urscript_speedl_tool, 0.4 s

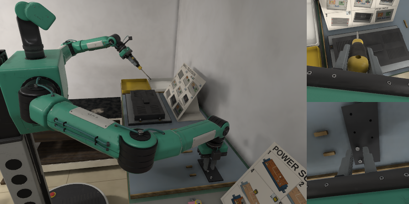R 258 635 656, 0 100 0, 99 0 17, 21. L -111 384 1363, 70 70 -12, -19 1 -98, 33. Base. Camera 684, 1 45 89, 100 -3 0

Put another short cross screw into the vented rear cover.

speedl(in_tool([0.002, 0.000, 0.036, 0.00, 0.00, 0.00]), a=5) # right
rq_move(206) # right
speedl(in_tool([0.000, 0.000, 0.000, 0.00, 0.00, 0.00]), a=5) # left
rq_move(255) # left
set_base([0.000, 0.000, 0.000])
